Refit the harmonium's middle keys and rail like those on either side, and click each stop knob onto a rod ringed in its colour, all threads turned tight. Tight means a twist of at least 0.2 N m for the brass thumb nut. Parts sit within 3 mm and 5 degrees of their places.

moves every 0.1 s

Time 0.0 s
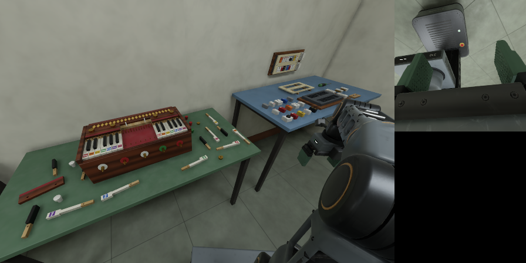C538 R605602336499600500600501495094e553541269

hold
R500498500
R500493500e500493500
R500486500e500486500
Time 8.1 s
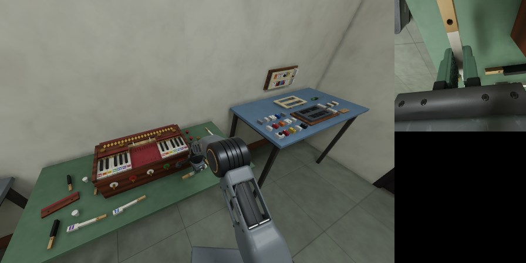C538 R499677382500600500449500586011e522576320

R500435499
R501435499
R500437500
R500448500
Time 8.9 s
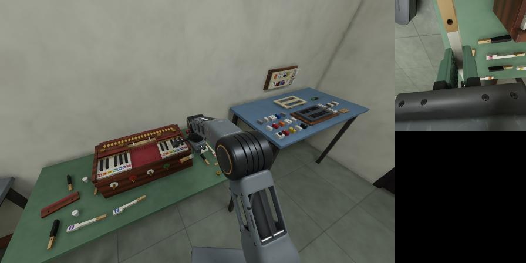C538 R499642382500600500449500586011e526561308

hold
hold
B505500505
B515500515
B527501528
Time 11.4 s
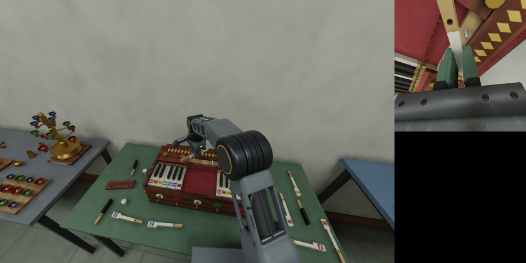C538 R499642382500600500449500586011e526561308

R501500496500511500500
R502501492500522500500
R503501487500533500500
R504501484500540500500
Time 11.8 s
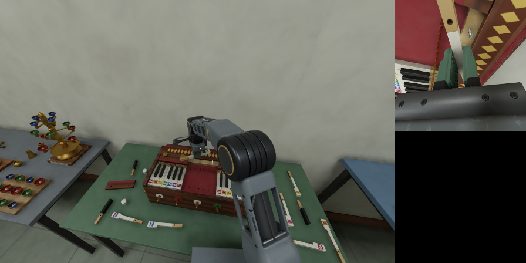C538 R499643379500600500476500597011e527559305

R505501484500543501500
R504502484500544501500
R504502483500545500500
R504501483500544500500
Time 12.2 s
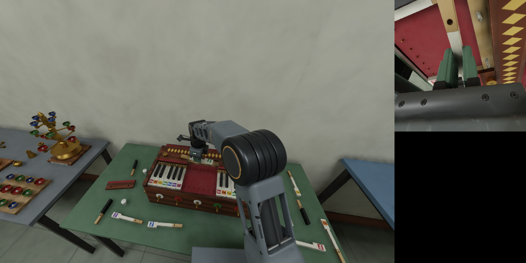C538 R501643372500600500538500592011e528555301

R504501483500544500500
R504502484500544501500
R504502484499544501500
R505501484499544500500
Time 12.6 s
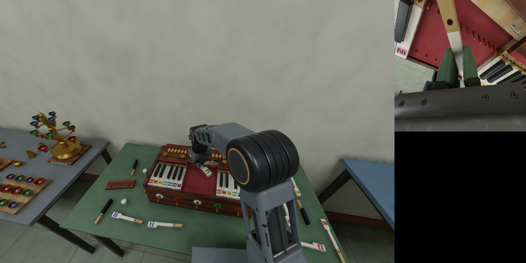C538 R503644365499600500586500551011e530551296

R504501484500544500500
R504502484500542500500
R503504488500534500500
R502506492500524500500
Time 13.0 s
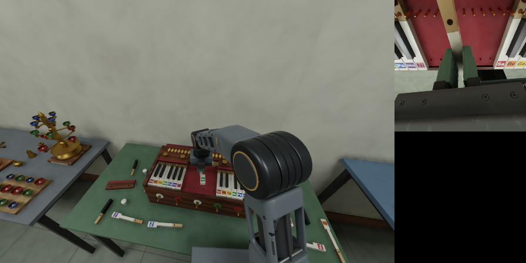C538 R505645359500600500600500495011e531549292

R501505496500513500500
R501501498500505500500
hold
R500500500
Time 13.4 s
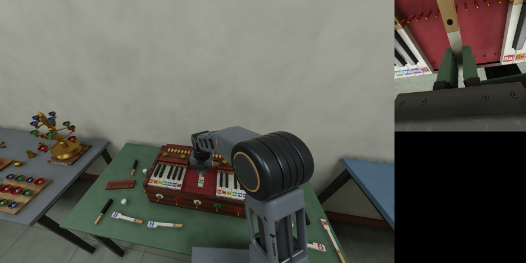C538 R505646357500600500598500483011e531549291

hold
hold
R500500500
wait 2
R497507499
R495513499
R494516499
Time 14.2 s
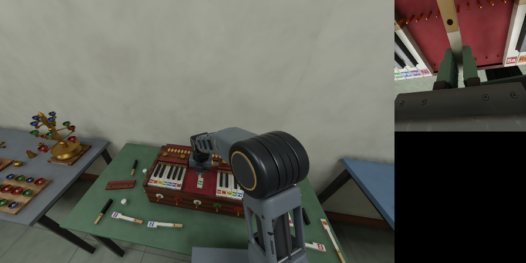C538 R504649357500600500599500483011e530550293

R494513499500500501500
R496508499
R499503500
hold
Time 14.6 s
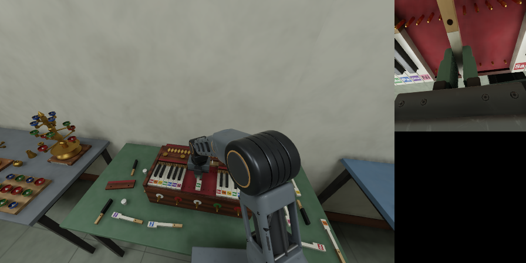C538 R502653357500600500599500483011e529551295

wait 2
R500500500
R500501500499500500500
R500503500
R500505500
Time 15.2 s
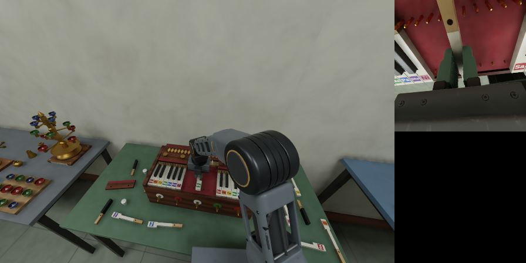C538 R502653357500600499599500483011e529551295

R500506499
R500506500
R500505500
R500505500
